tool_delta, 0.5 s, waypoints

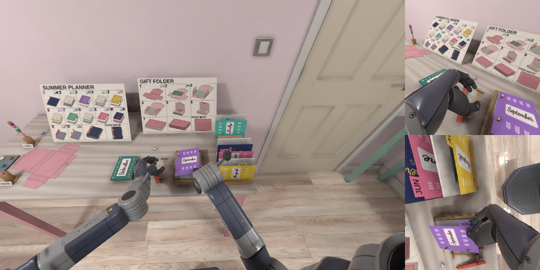R -27 596 382, -52 45 72, 48 86 -19, 0, tips 16 40 123, 24 52 126, 6 50 125, -10 43 56, -22 42 51. L -187 581 405, 43 65 63, 75 13 -65, 29, tips 15 -25 124, 24 -69 125, 6 -69 125, -10 -40 66, -21 -39 59. Base. Camera 665, 0 70 71, 100 0 0

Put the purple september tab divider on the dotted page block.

R497514491465500500515t499491500i501511500m501512500r500499503l500498502 L500499500500500500500t500500500i500500500m500500500r500500500l500500500 B500500500
